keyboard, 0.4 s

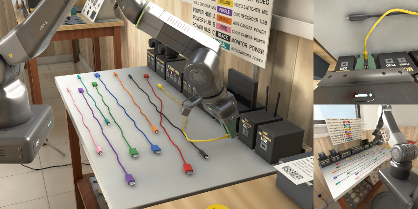R 205 484 924, 42 89 17, -37 0 93, 10. Camera 534, 0 40 92, 100 0 0

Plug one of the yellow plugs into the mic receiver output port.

> d14 r1 w5 l1 x10
